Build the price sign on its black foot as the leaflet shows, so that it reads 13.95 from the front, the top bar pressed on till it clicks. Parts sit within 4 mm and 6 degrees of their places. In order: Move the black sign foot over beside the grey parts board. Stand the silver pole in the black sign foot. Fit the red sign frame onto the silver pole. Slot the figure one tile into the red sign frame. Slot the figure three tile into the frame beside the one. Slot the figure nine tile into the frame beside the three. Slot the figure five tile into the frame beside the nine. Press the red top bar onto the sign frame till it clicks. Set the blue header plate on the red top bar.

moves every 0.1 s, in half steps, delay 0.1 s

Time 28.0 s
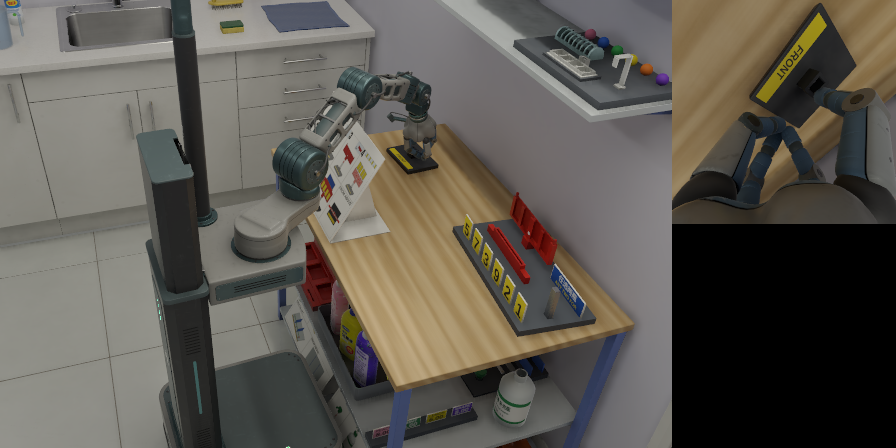C538 R582802746520595523591474531000t500490658i563500657m500508658r484500658e524714681

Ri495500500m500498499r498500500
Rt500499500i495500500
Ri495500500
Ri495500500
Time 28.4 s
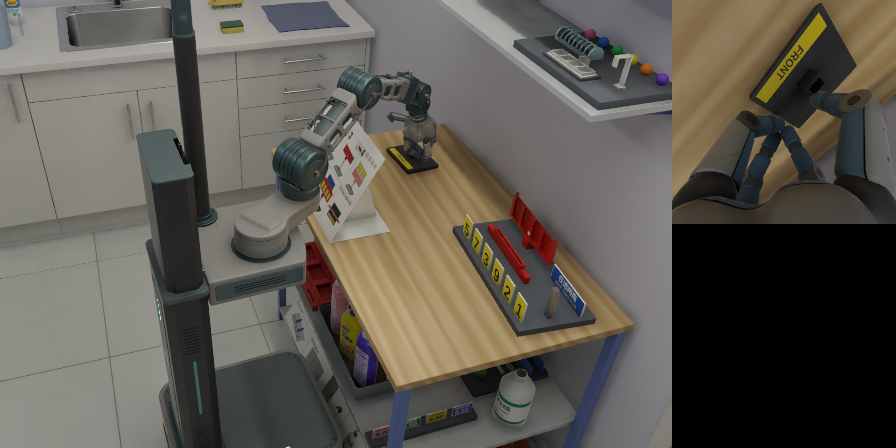C538 R582802746520595523591474531000t500488658i558500657m500507658r482500658e524714681

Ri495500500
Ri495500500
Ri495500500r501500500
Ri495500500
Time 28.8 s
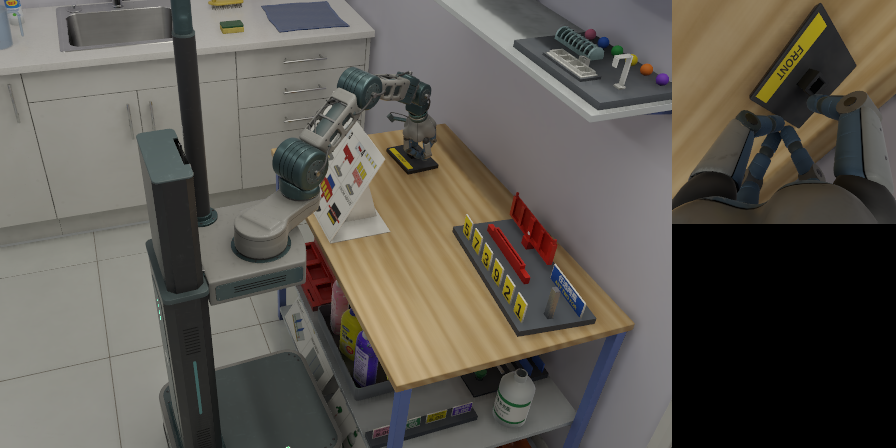C538 R582802746520595523591474531000t500488658i552500657m500506658r482500658e524714681

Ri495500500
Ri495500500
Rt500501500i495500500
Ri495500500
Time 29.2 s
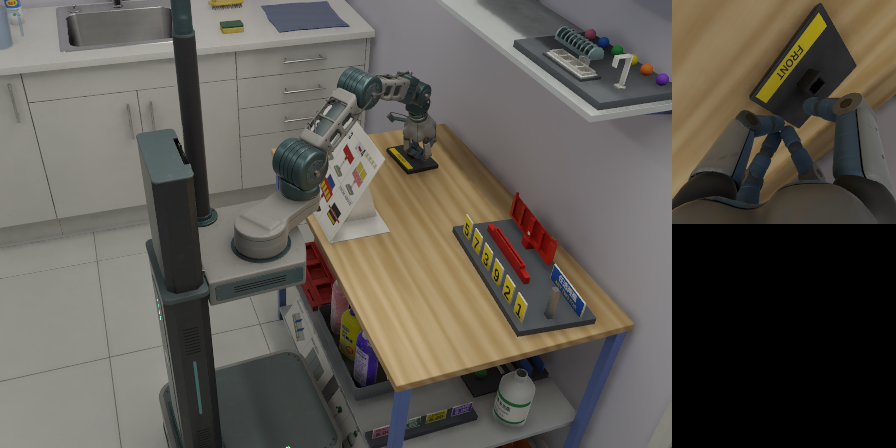C538 R582802746520595523591474531000t500488658i547500658m500506658r482500658e524714681

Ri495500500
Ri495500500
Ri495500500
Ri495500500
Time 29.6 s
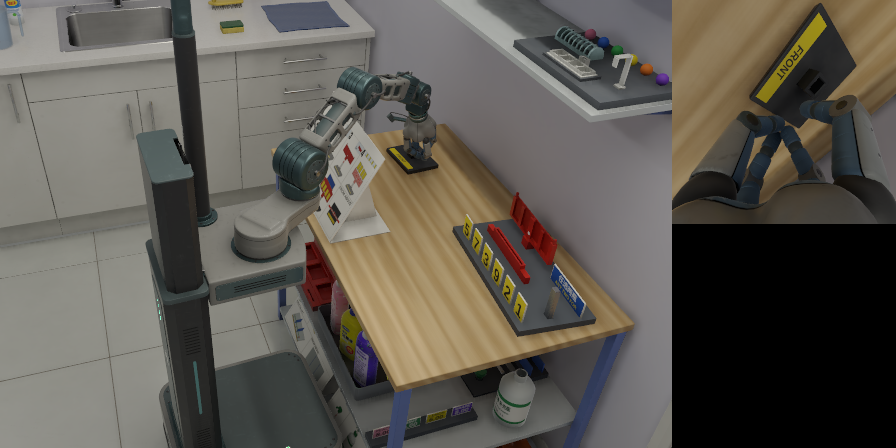C538 R582802746520595523591474531000t500488658i541500658m500506658r482500658e524714681

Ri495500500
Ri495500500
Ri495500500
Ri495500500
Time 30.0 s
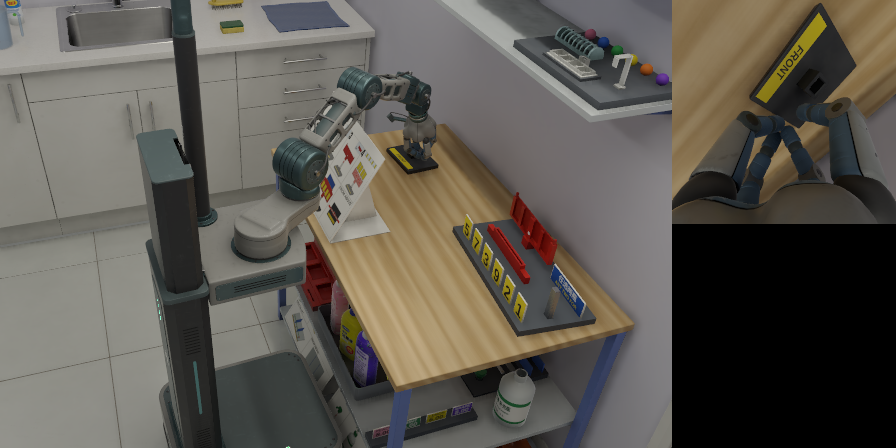C538 R582802746520595523591474531000t500488658i535500657m500506658r482500658e524714681

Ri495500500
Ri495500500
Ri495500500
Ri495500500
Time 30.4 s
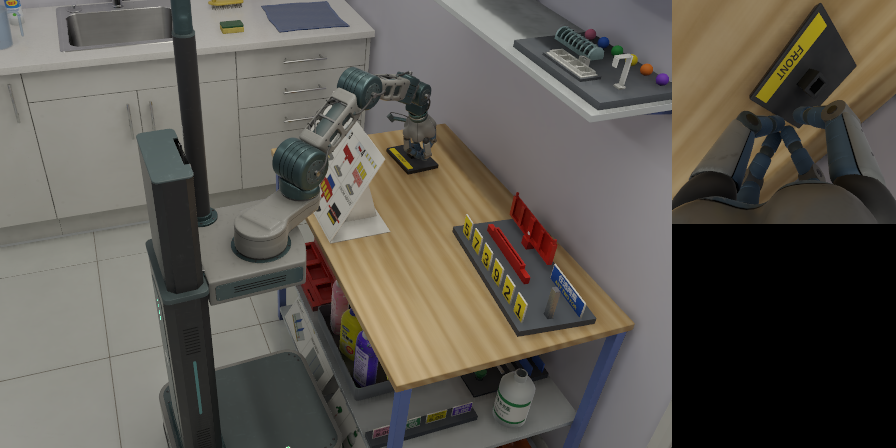C538 R582802746520595523591474531000t500488658i529500657m500506658r482500658e524714681

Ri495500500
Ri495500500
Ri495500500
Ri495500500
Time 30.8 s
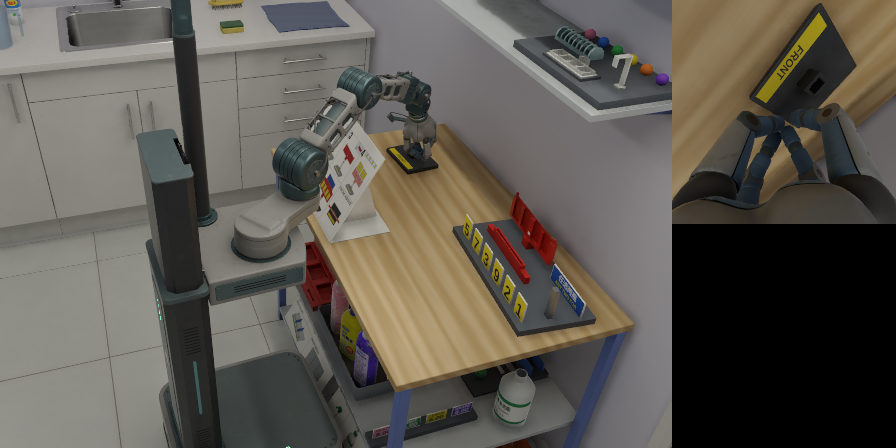C538 R582802746520595523591474531000t500488658i523500657m500506658r482500658e524714681

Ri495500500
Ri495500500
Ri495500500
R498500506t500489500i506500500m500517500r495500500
